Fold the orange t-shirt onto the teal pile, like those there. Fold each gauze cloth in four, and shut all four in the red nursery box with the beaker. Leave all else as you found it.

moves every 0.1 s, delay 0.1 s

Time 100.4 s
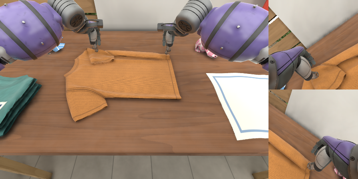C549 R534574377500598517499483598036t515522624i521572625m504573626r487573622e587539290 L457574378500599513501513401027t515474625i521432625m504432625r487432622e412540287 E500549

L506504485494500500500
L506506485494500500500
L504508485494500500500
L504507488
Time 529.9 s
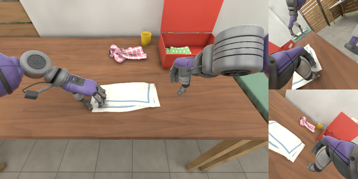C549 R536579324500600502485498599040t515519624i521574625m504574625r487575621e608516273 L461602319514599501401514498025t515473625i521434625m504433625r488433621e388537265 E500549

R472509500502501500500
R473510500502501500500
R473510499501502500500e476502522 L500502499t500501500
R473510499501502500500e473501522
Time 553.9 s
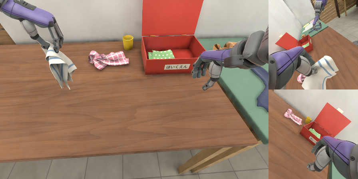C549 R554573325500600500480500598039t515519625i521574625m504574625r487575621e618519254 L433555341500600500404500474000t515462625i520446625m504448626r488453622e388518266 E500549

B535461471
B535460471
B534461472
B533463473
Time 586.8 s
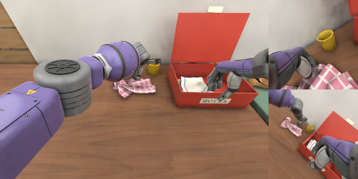C543 R564569322500600500481500598028t515526624i521568625m504568625r487569621e623524245 L503605384500600501516501401012t515468624i521441626m504441625r488441622e466543297 E500543

Lt500496500i500507499m500505500r500505500
Lt500496500i500507499m500505500r500505500
Lt500496500i500506499m500505500r500505500
Lt500495500i500505499m500505500r500506500
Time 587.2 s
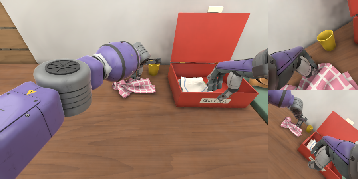C543 R564569322500600500481500598028t515526624i521568625m504568625r487569621e623524245 L502605384500600501516501401001t515464624i521449625m504447625r488447622e466543297 E500543

Lt500494500m500505500r500505500
Lt500497499i500503499m500501500
Lt500491498i499507498m500502499
Lt501486495i499510496m500504498
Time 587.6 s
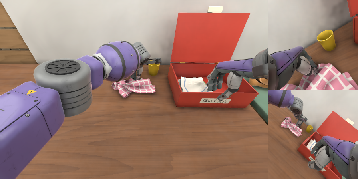C543 R564569322500600500481500598028t515526624i521568625m504568625r487569621e623524245 L503605384500600500516500401000t515463626i522449626m504451626r488452622e466543297 E500543

Lt501483494i498511496m500505498
hold
hold
hold
hold
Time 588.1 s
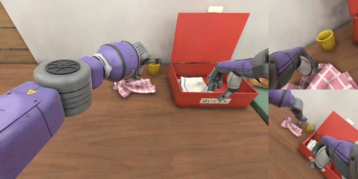C543 R564569322500600500481500598028t515526624i521568625m504568625r487569621e623524245 L503605384500600500516500401000t515462625i520450626m503451625r488453622e466543297 E500543

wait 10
L500502499
L500501499
L500499500
L500497500
L500495500
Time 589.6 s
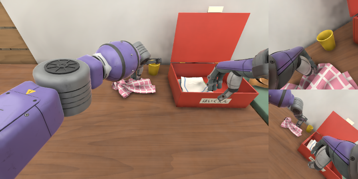C543 R564569322500600500481500598028t515526624i521568625m504568625r487569621e623524245 L503604384500600500516500401000t515462625i520450626m503451626r488453622e465543297 E500543

L500493500
L499493500
L500492499
L500492499500501500500
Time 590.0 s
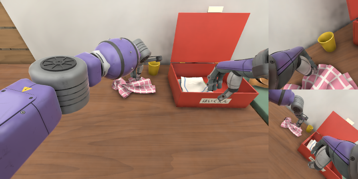C543 R564569322500600500481500598028t515526624i521568625m504568625r487569621e623524245 L503602384500600500516500401000t515462625i520450626m503451626r488453622e464541298 E500543

L500490499
L500489498500501500500
L500488498500501500500
L500488498
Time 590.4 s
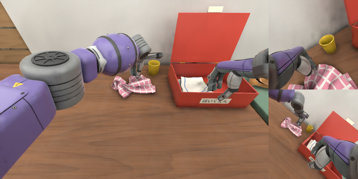C543 R564569322500600500481500598028t515526624i521568625m504568625r487569621e623524245 L503597383500600500514500401000t515462625i520450626m503451626r488453622e462539298 E500543

L500486497500501500500
L500485497500502500500
L500488498
L500493498
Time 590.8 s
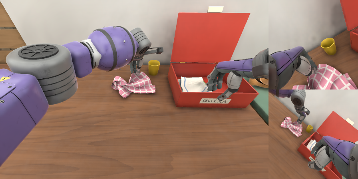C543 R564569322500600500481500598028t515526624i521568625m504568625r487569621e623524245 L503592382500600500513501401000t515462625i520450626m503451626r488453622e458536299 E500543

L500496499
hold
hold
hold
L500496500
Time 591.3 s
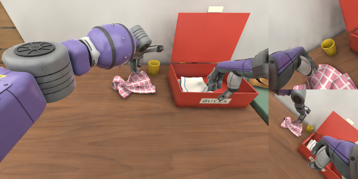C543 R564569322500600500481500598028t515526624i521568625m504568625r487569621e623524245 L503590382500600500512500401000t514462625i520450626m503451626r488453622e457535299 E500543

L500490499
L500483497500501500500
L501479495
L501477493
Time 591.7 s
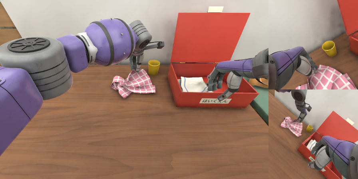C543 R564569322500600500481500598028t515526624i521568625m504568625r487569621e623524245 L503585381500600500511500401000t514462625i520450626m503451626r488453622e456533299 E500543

L501479492500501500500e492485501
L500481491
L501480490
L501482489499501500500
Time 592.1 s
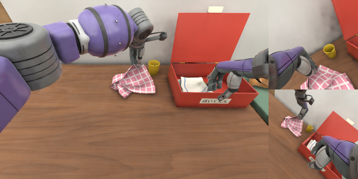C543 R564569322500600500481500598028t515526624i521568625m504568625r487569621e623524245 L503577377500600500510501401000t514462625i520450626m503451626r488453622e452527299 E500543

L501484489499502500500
L500486488
L500487487500501500500
L501488485500502500500
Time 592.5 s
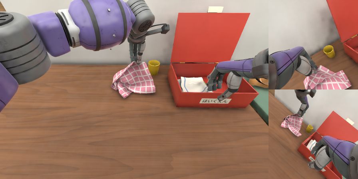C543 R564569322500600500481500598028t515526624i521568625m504568625r487569621e623524245 L503570373500600500509500400000t514462625i520450626m503451626r488453622e448524299 E500543

L501488484500502500500
L501489482500502500500e489488498
L501490480499502500500e488488497
L501490478499502500500e487492497
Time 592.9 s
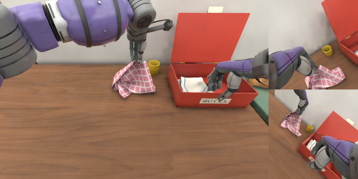C543 R564569322500600500481500598028t515526624i521568625m504568625r487569621e623524245 L504566367500600501506501400000t514462625i520450626m503451626r488453622e443520298 E500543

L500492478500502500500e487494497
L500493478500502500500e487495497
L500495479499502500500
L500498479499502500500
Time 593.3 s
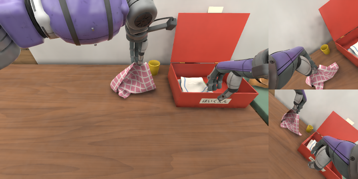C543 R564569322500600500481500598028t515526624i521568625m504568625r487569621e623524245 L504562358500600501503501400000t514462625i520450626m503451626r488453622e438517297 E500543

L501501480499502500500
L501502480500502500500
L501504480500502500500
L501506480500503500500
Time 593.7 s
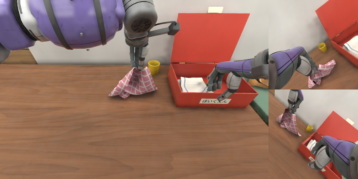C543 R564570322500600500481500598028t515526624i521568625m504568625r487569621e623524245 L505563348500600501500501400000t514462625i520450626m503451626r488453622e434517296 E500543

L500508480
L500509479499502500500e494500498
L500510480499502500500e494498498
L500510480500502500500e494502499
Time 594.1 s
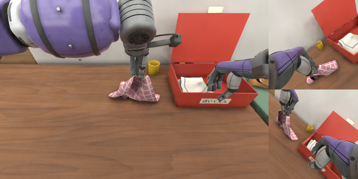C543 R564569322500600500481500598028t515526624i521568625m504568625r487569621e623523245 L505566339500600500497500400000t514462625i520450626m503451626r488453622e431518295 E500543

L499511480500502500500e494505499
L498512481499502500500
L496512482499502501500
L495511484500502500500
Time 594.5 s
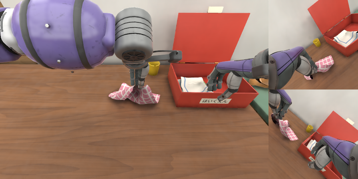C543 R564569322500600500481500598028t515526624i521568625m504568625r487569621e623524245 L504570331500600500494500400000t514462625i520450626m503451626r488453622e428519294 E500543

L494511484500502500500
L494512484499502500500
L494512484
L494514484500502500500
